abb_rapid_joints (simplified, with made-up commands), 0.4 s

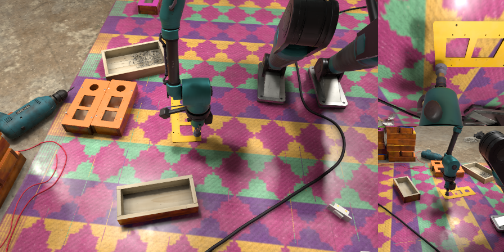R joints 62 44 -90 46 -100 14 76, 264 -338 27, 0 0 -100, -91 -40 0, 40. Torso joints 6. Camera 761 -303 723, -60 -7 -80, -11 99 -1
MoveAbsJ [61.6,43.9,-89.8,46.3,-99.6,14.4,75.9], v10, fine, tool0;
g_MoveTo 40.0;
Set_torso [5.7];

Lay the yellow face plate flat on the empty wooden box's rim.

MoveAbsJ [56.2,37.8,-81.9,35.1,-83.9,13.4,53.3], v150, fine, tool0;
